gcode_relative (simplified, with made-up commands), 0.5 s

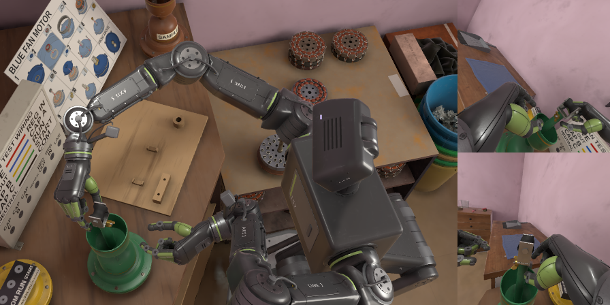R 576 -82 306, -19 59 -79, 59 71 38, 18, tips 15 24 124, 15 70 126, 7 45 72, -10 40 66, -22 40 57. L 463 -12 303, 84 -51 -18, -52 -85 -7, 17, tips 15 -25 124, 15 -69 125, 7 -43 74, -10 -41 66, -22 -40 59. Base. Camera 436 454 1433, -15 -48 -86, -97 26 3

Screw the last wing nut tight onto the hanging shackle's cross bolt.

T1 G91 G1 X8.7 Y-7.7 Z7.7 A0.0 B0.0 C0.0 S17.0
T1 M100 (middle) -0.9 -1.3 1.6
T1 M100 (little) 0.9 -1.0 2.0
